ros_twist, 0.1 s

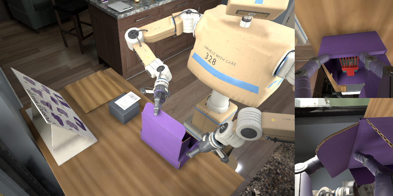R 492 -4 219, 75 65 -12, -14 -2 -99, 38, tips 0 -29 146, 0 25 146. L 407 142 81, 3 -44 -90, 100 3 2, 56, tips 0 37 146, 0 -36 147. Base. Camera 851 358 830, -46 -54 -71, -76 65 1

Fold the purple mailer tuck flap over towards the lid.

right_twist: {linear: {x: -0.026, y: 0.002, z: -0.019}, angular: {x: 0.08, y: -1.07, z: 0.03}}
right_gripper: {position: 0.018}
right_thumb: {thumb_x: 0.000, thumb_y: 0.049, thumb_z: -0.010}
right_index: {index_x: 0.000, index_y: -0.057, index_z: -0.022}
left_twist: {linear: {x: 0.000, y: 0.003, z: -0.001}, angular: {x: 0.00, y: 0.00, z: 0.00}}
left_gripper: {position: 0.061}
left_thumb: {thumb_x: 0.000, thumb_y: 0.000, thumb_z: 0.000}
left_index: {index_x: 0.000, index_y: 0.000, index_z: 0.000}
cmd_vel: {linear: {x: 0.000, y: 0.000}, angular: {z: 0.00}}
